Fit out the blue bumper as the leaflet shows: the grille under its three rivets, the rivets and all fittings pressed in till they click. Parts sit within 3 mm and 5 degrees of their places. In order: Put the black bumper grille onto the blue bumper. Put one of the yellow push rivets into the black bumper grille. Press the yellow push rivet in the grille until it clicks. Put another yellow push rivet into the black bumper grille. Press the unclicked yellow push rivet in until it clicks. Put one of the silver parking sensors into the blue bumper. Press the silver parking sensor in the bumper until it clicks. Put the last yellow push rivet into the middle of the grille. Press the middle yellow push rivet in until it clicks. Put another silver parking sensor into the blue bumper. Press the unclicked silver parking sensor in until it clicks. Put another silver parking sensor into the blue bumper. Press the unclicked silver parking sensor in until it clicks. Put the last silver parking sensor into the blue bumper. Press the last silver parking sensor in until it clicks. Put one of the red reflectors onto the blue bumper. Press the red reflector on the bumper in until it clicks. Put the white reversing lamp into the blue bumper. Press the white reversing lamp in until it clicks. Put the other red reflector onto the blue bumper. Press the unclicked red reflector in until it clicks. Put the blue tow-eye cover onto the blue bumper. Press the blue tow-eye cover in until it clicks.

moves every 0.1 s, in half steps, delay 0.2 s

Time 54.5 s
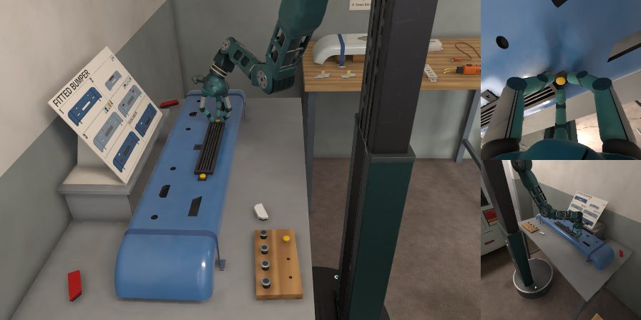C534 R471674581498600498591503541027t500478652i518511653m480512652e519618531

R488494508510500511500m502499500
R487500510512500512500
R487504510512500512500
R491508505508500508500
R497512501
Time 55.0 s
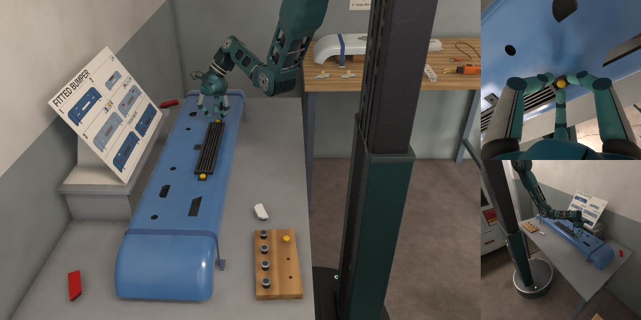C534 R468672583491599506591506541027t500478652i518511653m481511653e520619529

R498516499502500501500
R500520500
R499524502
R497526503
R494524504m496502504
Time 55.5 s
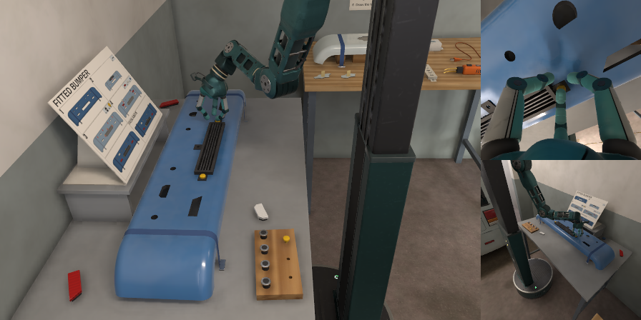C534 R467675584487599509591508541025t500478652i518511653m483510650e521619528

Rm494503505
Rm493504507
Rm492505507
R494520504t500496501i504502500m488507508
R494508504t500493500i507504500m483510507
R496494500m481511507
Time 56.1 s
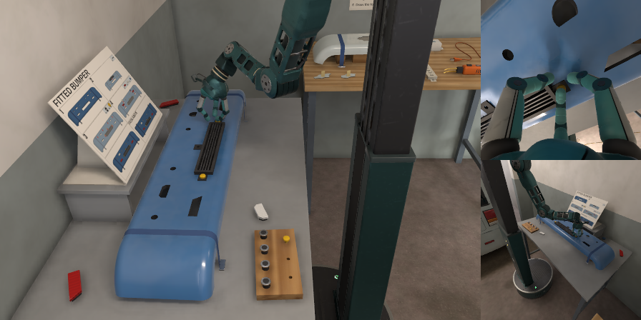C534 R467675583487599509591508541024t500478652i518511653m485509649e521619528

R497474486502496501500m481511506
R501456459505492502500m483510504
R501458418512482503500m497502500
R501474383514474504500m507496497
R499490368509470504500m509495497
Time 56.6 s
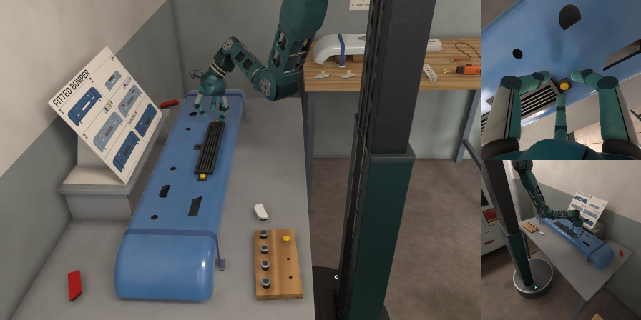C534 R466670580486598511589508544048t500472652i525514653m466520656e522621524

R495500367507466503500m507496498
R494504369507464503500m504498499
R497502368505462504500m502499499
R499500367500462504500
R499500367498460504500
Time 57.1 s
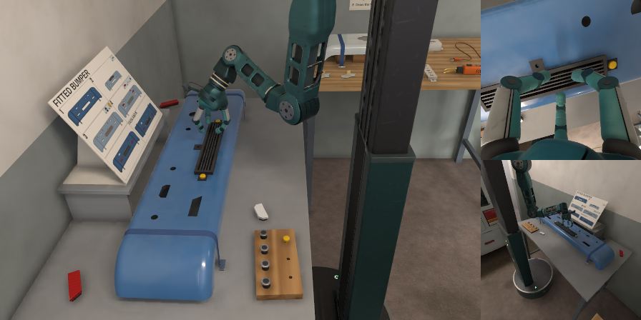C534 R466666546479596516573505568042t500472652i525515653m474515653e534627501

R501498367497460503500
R503498368496460500500
R505500369494462499500
R509502369491462500500
R516502369491466500500
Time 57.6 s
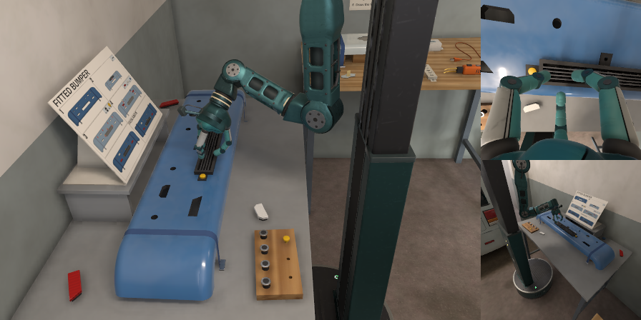C534 R467666510472596507543506590041t500472652i525515653m475514652e547627491

R524506371492470499500
R532510372491474492500
R536512374490478487500
R542518374493484486500
R548522379496488485500
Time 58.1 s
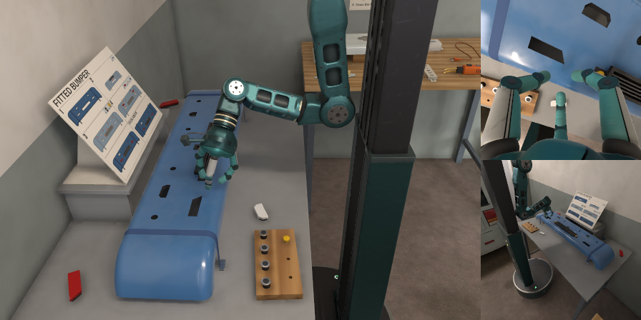C534 R473667474475597494515510598041t500472652i525515653m475514652e555626496

R556526382496492483500
R559532384498496484500
R562540387503500484500
R564544393506502485500
R559550406507504488500
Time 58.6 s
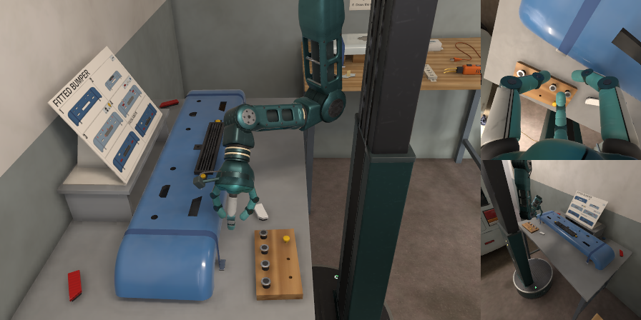C534 R488673442489599490507510599041t500472652i525515653m475514652e548626504

R550554421508504491500
R536554444508504492500
R522550466504504495500
R511540485
R503526497
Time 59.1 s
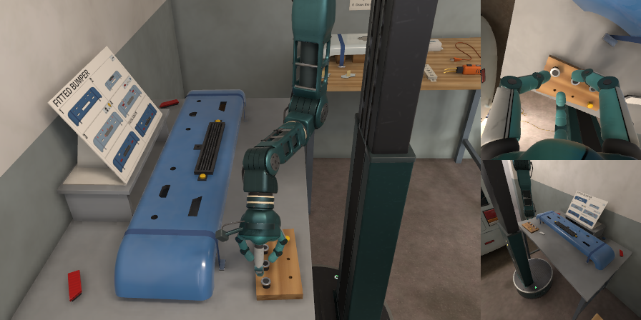C534 R503687420499600500510500599041t500472652i525515653m475514652e538627496

R500512500
hold
R500500500
hold
hold
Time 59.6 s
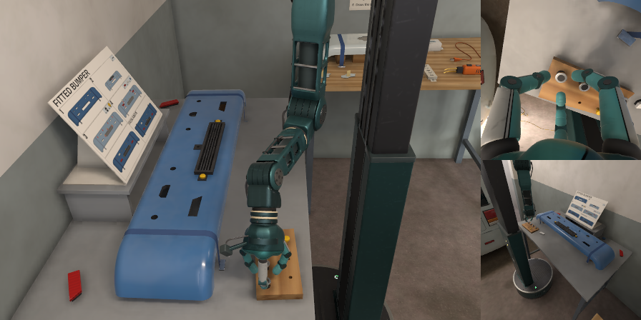C534 R505693418500600500511500599041t500472652i525515653m475514652e537627494

R502514501t500504500i495497500m504498500
R502528501
R502526501500498500500t500504500i495497500m504498500
R500520500t500504500i495497500m504498500
R500512500t500504500i495497500m504498500
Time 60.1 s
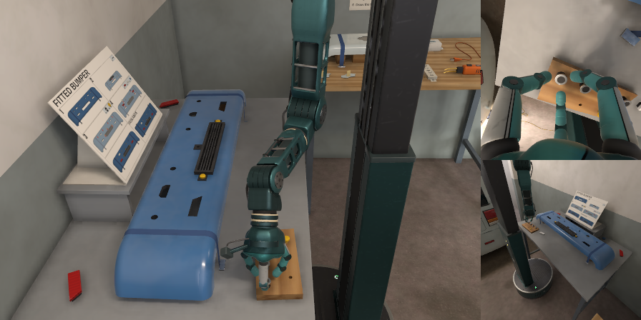C534 R505696418500600500511500599035t500474652i522513653m478513652e537627494

Rt500504500i495497500m504498500
Rt500504500i495497499m504498500
Rt500504500i495497499m504497500
R500500500t500502501i499500500m501500500
Rt500503498i494497497m506497497
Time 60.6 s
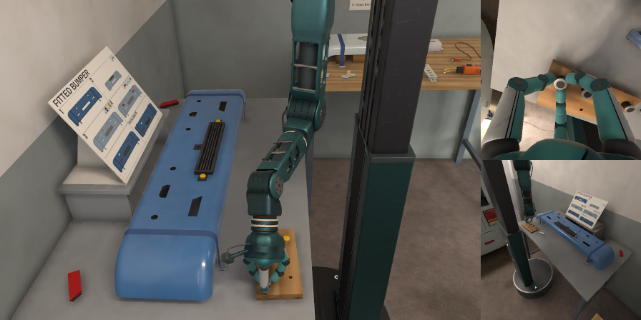C534 R505699418500600500511500599022t500480652i516509653m482510653e537627493

Rt500507496i489494494m511494494
Rt500510495i485491492m515492492
R500498500
R500486500i487493493
R499470502
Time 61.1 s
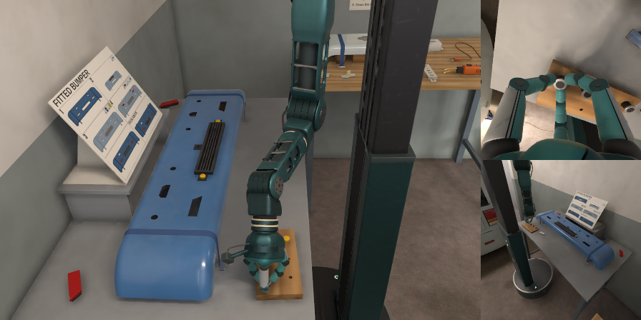C534 R505699418500600500511500599019t500482652i514508652m484509652e537627493

R488446512495500502500
R475426526489498506500
R456420551484494511500
R438422573482494516500
R429430587485494520500
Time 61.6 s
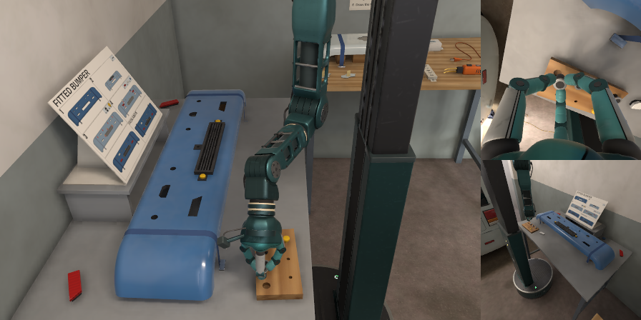C534 R502688421498600496510505599018t500482652i514508652m484509652e539627498

R427438592489496521500
R429448598492500523500
R431456603496502524500
R433464608502506525500
R436470612505510524500
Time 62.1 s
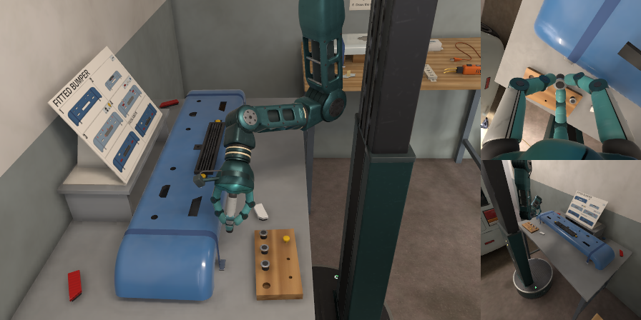C534 R483669443481596481504520598018t500482652i514508652m484509652e551626504

R442478617509514519500
R447486621512518512500
R450494624515522506500
R454498626514524504500
R460502627513526501500
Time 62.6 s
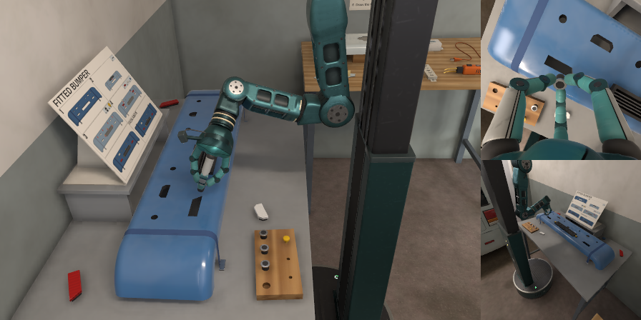C534 R466662474462592487510518598018t500482652i514508652m484509652e554626495

R466506629511528500500
R469506631509530500500
R470506633508532497500
R473504632504532491500
R475502631498532484500
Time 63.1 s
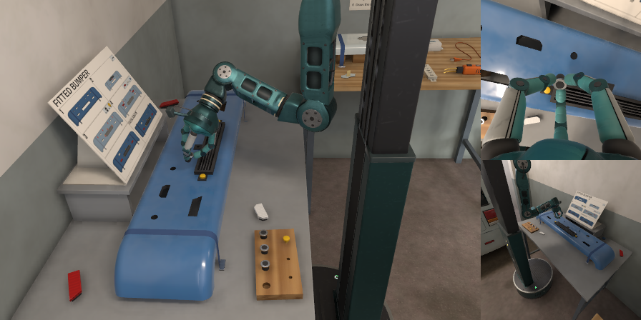C534 R455662508459591505533510594018t500482652i514508652m484509652e542627494

R477500634494534480500
R478496635492536479500
R482492632488536477500t500510495m513491493
R483492628486534477500m513491493
R487494605485530478500m513491493
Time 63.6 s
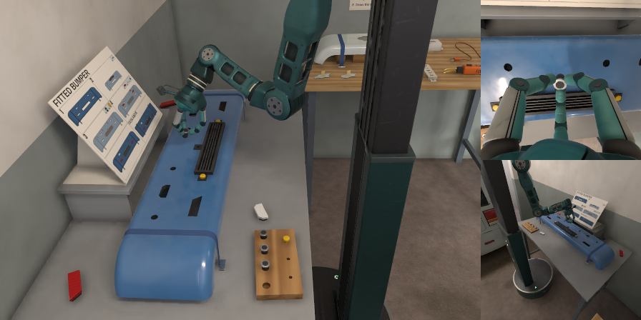C534 R448663544476596512561505579018t500482652i514508652m484509652e521625510

R491498581485524480500m513491493
R494504554489516484500m513491493
R497508531493510491500m513491493
R498514514496504494500m513491493
R499516506m513491493
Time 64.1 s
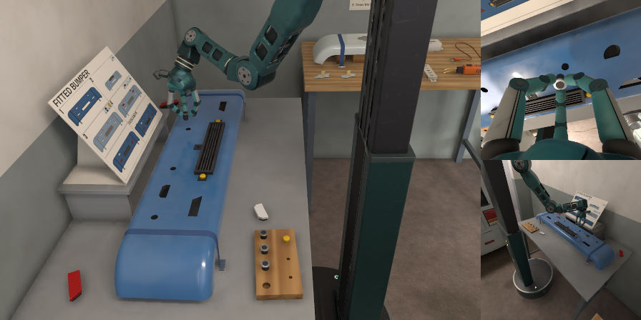C534 R445662570498600502579501561018t500482652i514508652m484509652e505612532

R500510500m513491493
Rm513491493
Rm513491493
Rm513491493
Rm513491493
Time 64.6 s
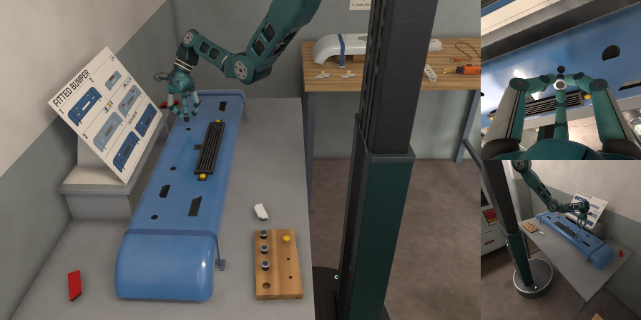C534 R445665572501600500580499560018t500482652i514508652m484509652e503610534

Rm513491493
Rm513491493
Rm513491493
Rm513491493
Rm513491493
R500502500i488493494m513491493
R501512503m513491493
R500522504498500499500m513491493
R501526503m513491493
R500526500m513491493
R500520500m513490493
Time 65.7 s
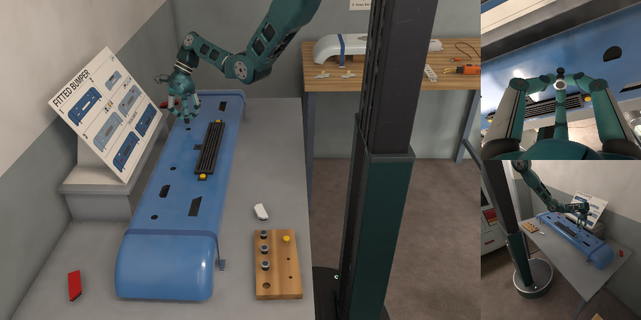C534 R445668572501600500580499560018t500482652i514508652m484509652e503610534

R500514500m513490493
R500512500m513490493
R500512500m513491493
R500512500m513490493
R500516500m513490493
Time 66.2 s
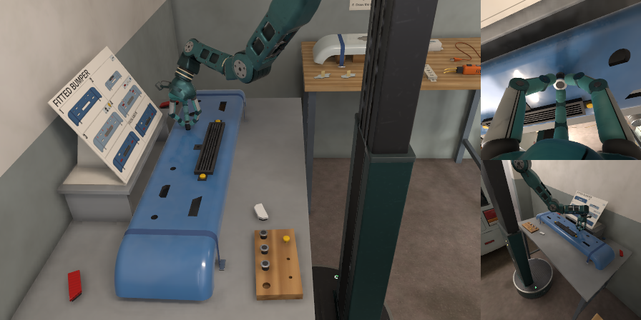C534 R445673572501600499580500560018t500482652i514508652m484509652e503610535

R500516500m513490493
R500512500m512490493
R500506500m512490493
Ri488493493m513490493
Rm513490493
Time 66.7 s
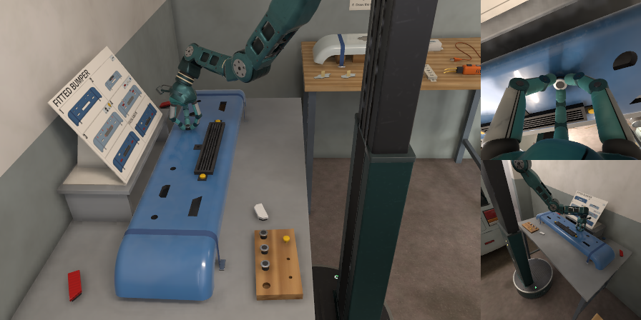C534 R445677573501600499580500560018t500482652i514508652m484509652e502609535

Rm513490493
Rt500507497i491494495m510493495
Rt500502499i497498499m503497499
Rt500499500i501500500m499500500
Rt500499500i501501500
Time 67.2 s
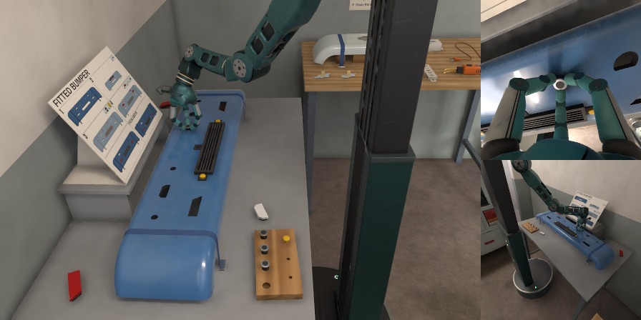C534 R445677573501600499580500560019t500482652i514508652m484509652e502609535

Rt500499500i502501500m499501500
Rt500498500i502501500m498501500
Rt500494500i506504500m495503500
Ri508505500
Rt500497500i505503500
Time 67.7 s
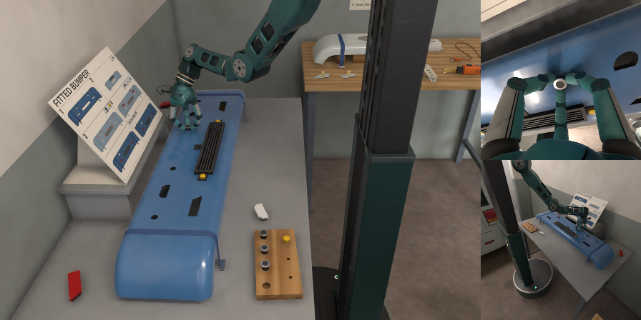C534 R445677572501600499580500560024t500479652i516509652m481511653e502609535

hold
hold
R500498500
R500494500
R498486499501500503500
R496482500
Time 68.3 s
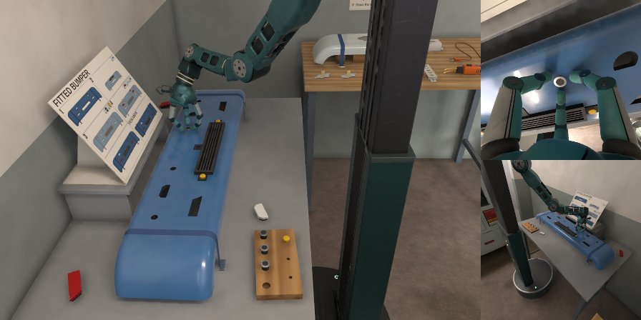C534 R445677573501600499580500560035t500474652i522513652m477513653e502609535

R489486504505500509500
R482492507506500516500
R481500509508500517500
R482504507509500515500
R489508504504500511500
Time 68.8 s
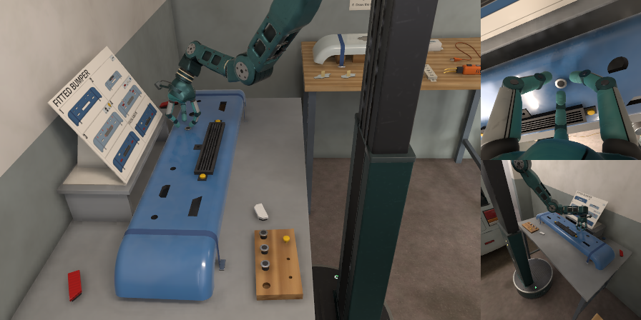C534 R441673574492600503580504560035t500475652i522513652m477513653e504611534

R495510502
R499516502
R500520500
R500524500m500500501
R497528501
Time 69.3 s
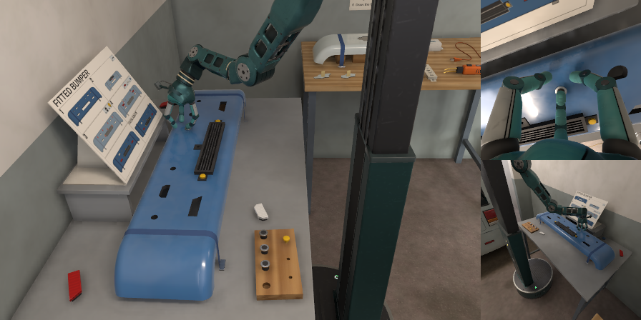C534 R439675574486599505580508560034t500475652i522513652m478513651e505611533

R495526502m497502503
R493524501502500501500m496502504
Rm495503505
R495524502
R495522502m495503506
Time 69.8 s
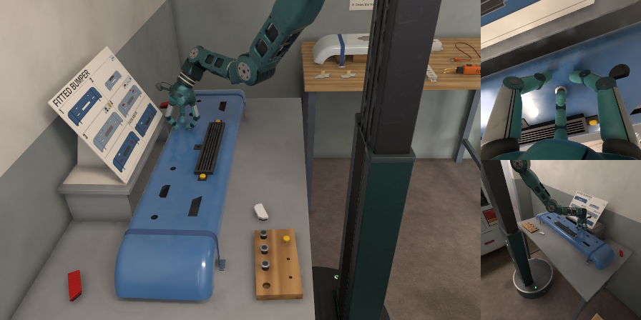C534 R440676574487599506580507560033t500474652i522513652m480512649e504611534

R495510502m494503506
R495498502m494504507
R498480495501500503500
R505462485505498504500m494503504
R517456462510492507500m500500499
R526466440513484510500m503498497
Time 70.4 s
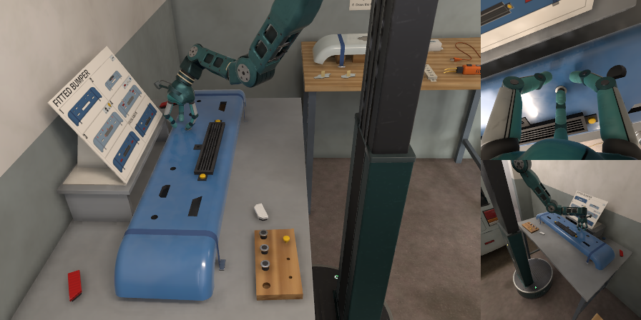C534 R439674574486599506580508560036t500474652i522513652m475514655e505612532

R533478414515476511500
R535486395516470509500m502499498
R537494385515464506500
R538498379513460506500
R537500376509456504500
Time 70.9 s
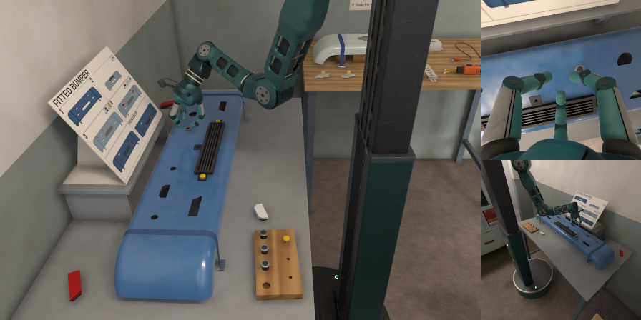C534 R446665556476596515568506573035t500474652i522513652m477513653e518623515

R536500378508452501500
R535502380506450501500
R535504380504450500500
R538504379503448497500
R539506382503446497500
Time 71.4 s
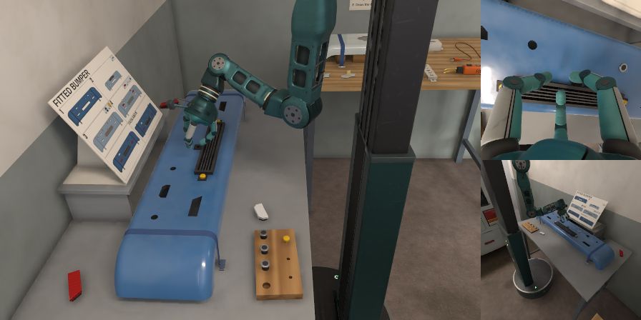C534 R457665523466593512532499595035t500475652i522513652m478513653e535627498

R543508381502446496500
R547510383501446498500
R552512385501446498500
R559516390500448496500
R569520397499450488500
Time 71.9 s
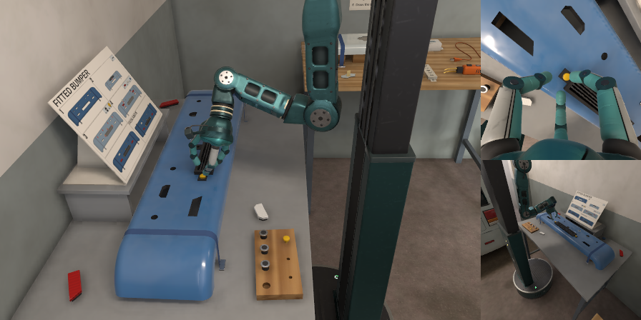C534 R469666491465594499483495598035t500475652i522513652m478513653e548627494

R576524406500452485500
R587530416502458481500
R595536428505464478500
R601542444508470477500
R604548456510476478500
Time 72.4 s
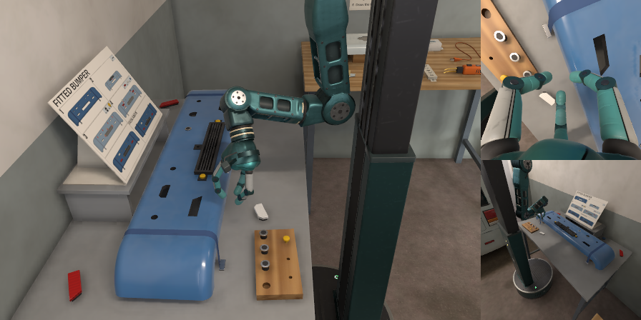C534 R489672464478597488441497581035t500475652i522513652m478513653e555626500

R594552469511484481500
R579554480514490484500
R555552489512494488500
R533548495508496492500
R517536496
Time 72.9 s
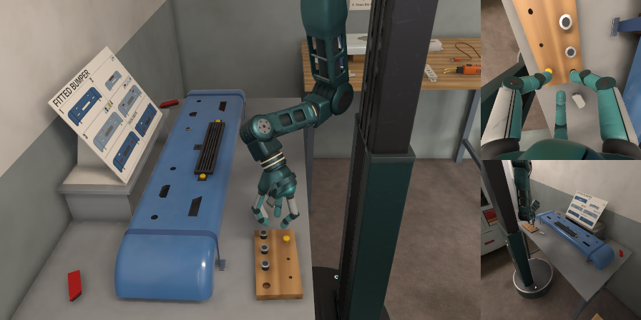C534 R516685454496600497427500568035t500475652i522513652m478513653e555624510

R505524498
hold
R500504500
hold
R500500500
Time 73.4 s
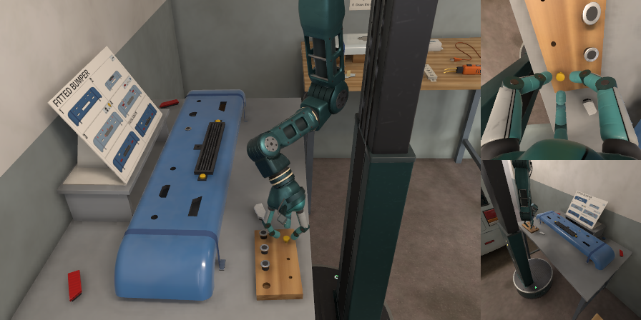C534 R520693454500600500425500567035t500475652i522513652m478513653e553625511

hold
hold
R502514501t500502501i498499500m503498500
R502528501501500498500t500504501i496498500m505497500
R500528500t500505500
R500520500t500506500i496498500m505497500
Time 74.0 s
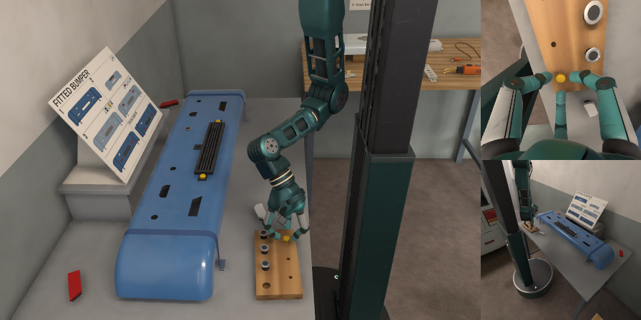C534 R521696454500600500425500567032t500476653i521512652m479512653e553625511

R500512500t500506500i496498500m505497500
Rt500505500i496498500m505497500
Rt500506500i496498500m505497500
Rt500506500i496497500m505497500
Rt500502499i497498499m504498498
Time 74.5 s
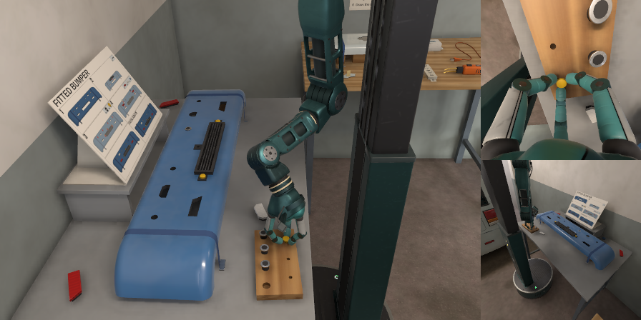C534 R520699454500600500425500567017t500484653i516509653m486508653e552625510

Rt500506496i491495495m510494494
R500500500t500511493i485491491m516491490
R500488500t500513493i484491490m517490489
R498470499m516491490
R488444497494496504500
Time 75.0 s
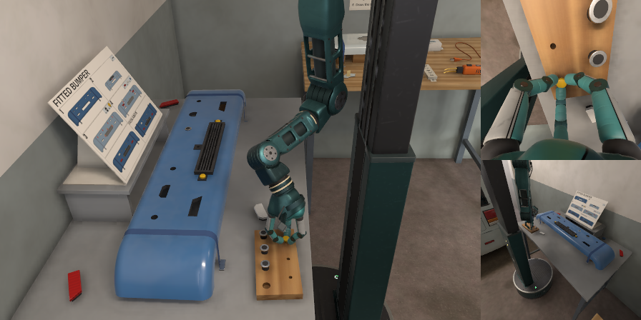C534 R521699454500600500425500567013t500486652i514508652m488507653e552625510

R474426495486490507500
R449424491478480516500
R424430489472472529500
R410442491475466537500
R406454496482464540500
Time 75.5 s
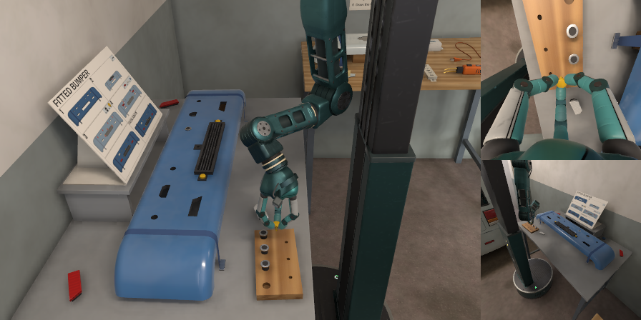C534 R512682452492599486418501558012t500486652i514508652m488507652e555625510

R409464504492464544500
R412470512499466548500
R418472523506466551500
R427474533513468551500
R434476547521470551500
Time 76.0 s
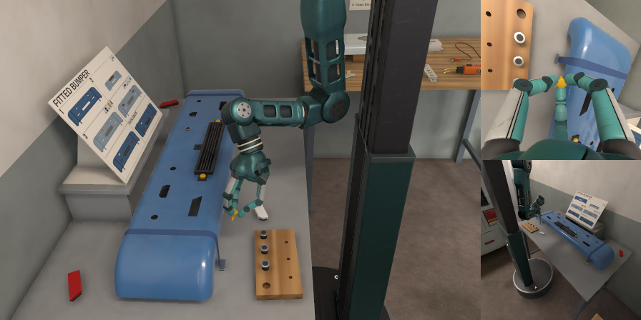C534 R486671452462586467409471529012t500486652i514508652m488507652e552626503

R441480559531474549500
R448480573541474542500
R454480585549476532500
R459480593558478523500
R465480600561480516500
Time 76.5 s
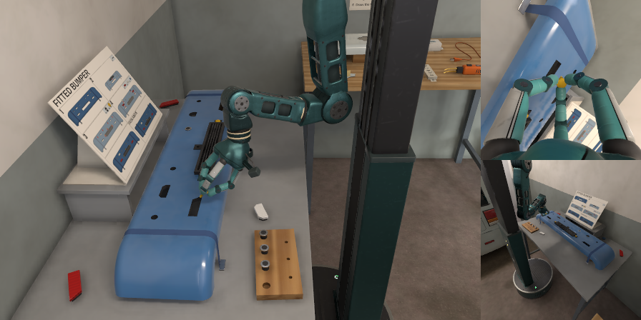C534 R469664468437572473427432491012t500486652i514508652m488507652e553626501

R471482605562480512500
R477482608564480508500
R483482608563480501500
R485482609561480494500
R487482599554480486500
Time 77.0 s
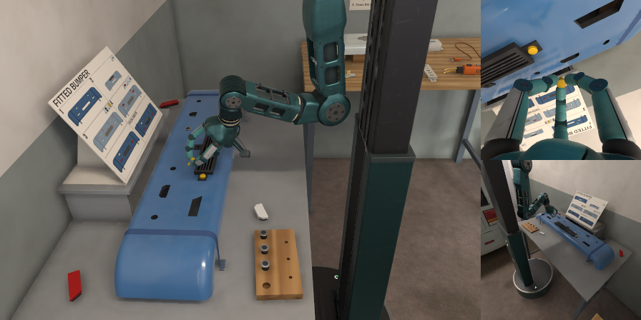C534 R460659496430572499443443441012t500486652i514508652m488507652e552626499

R489484585544482480500
R492484573534482473500
R494486565526482470500
R494486559519482467500
R494486554515480465500
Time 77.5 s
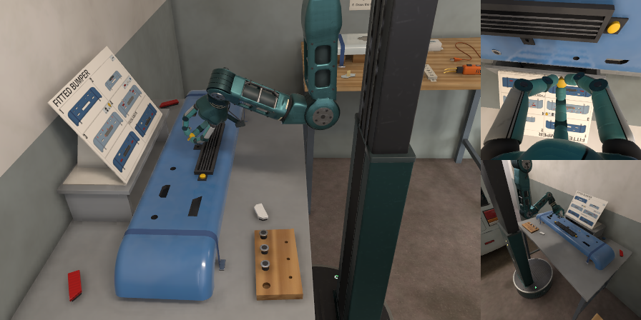C534 R457654521442580516452483414012t500486652i514508652m488507652e546627496

R494488550509476465500
R495492546505476463500
R496500544500474461500
R496510540493472456500
R497528531486476457500
